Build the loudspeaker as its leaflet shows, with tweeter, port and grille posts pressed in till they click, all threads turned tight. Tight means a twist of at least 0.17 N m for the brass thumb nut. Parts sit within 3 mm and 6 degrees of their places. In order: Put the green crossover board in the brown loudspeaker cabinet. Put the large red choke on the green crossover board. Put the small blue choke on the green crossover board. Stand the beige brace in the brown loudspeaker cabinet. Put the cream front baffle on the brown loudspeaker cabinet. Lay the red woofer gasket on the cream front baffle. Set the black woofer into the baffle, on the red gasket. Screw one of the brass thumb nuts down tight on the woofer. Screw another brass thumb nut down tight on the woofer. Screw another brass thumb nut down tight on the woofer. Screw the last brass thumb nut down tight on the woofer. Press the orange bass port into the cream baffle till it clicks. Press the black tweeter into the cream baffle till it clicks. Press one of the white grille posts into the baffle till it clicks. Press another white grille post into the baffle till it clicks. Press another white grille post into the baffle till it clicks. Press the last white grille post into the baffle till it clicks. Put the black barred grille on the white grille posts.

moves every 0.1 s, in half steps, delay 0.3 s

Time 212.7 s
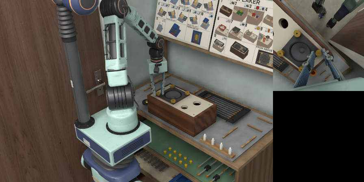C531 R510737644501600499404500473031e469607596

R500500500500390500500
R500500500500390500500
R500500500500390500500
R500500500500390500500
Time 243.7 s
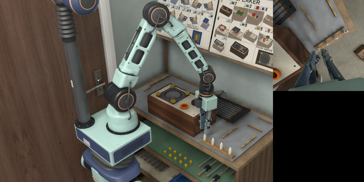C531 R561752578499600499538500407026e511610576

R502516501
R503532500500502500500
R503540500
R503534500
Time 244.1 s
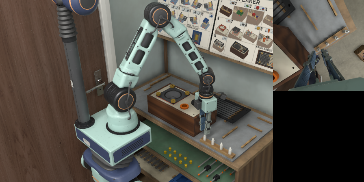C531 R561754578500600499538499407026e512611576

R500522500
hold
hold
R500498500501500498474
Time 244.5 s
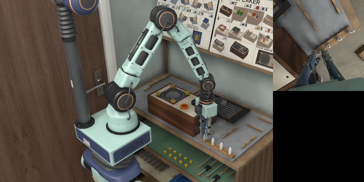C531 R561761578499600499537499407026e518615577

R500500500
hold
hold
hold
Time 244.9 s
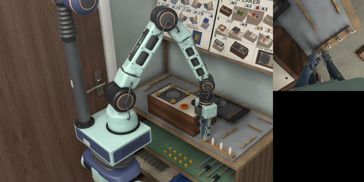C531 R561761578500600500537500407017e518615577

hold
R500496500
R500482500
R500462500
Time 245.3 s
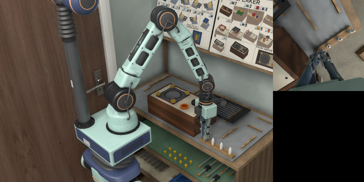C531 R561761578500600500537500407012e518615577

R500436500
R499416502
R495408506499498502500
R492408514499496502500
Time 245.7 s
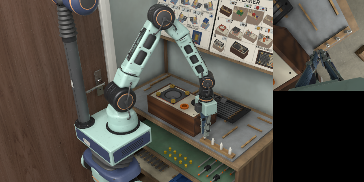C531 R561753578500600500537500407012e512610575

R484426531499492502500
R473448548499486502500
R463472565499482502500
R458490571500482500500
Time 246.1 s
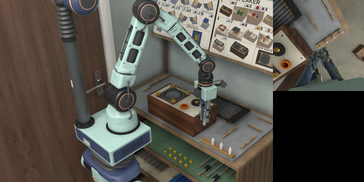C531 R559735581500600500540500408012e498603571

R468500558500486500500
R478502539502490501500
R490502520
hold
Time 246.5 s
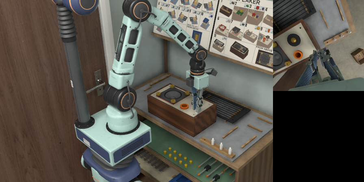C531 R552731594501600499551498414012e492601572

hold
hold
R500512500
R500522500
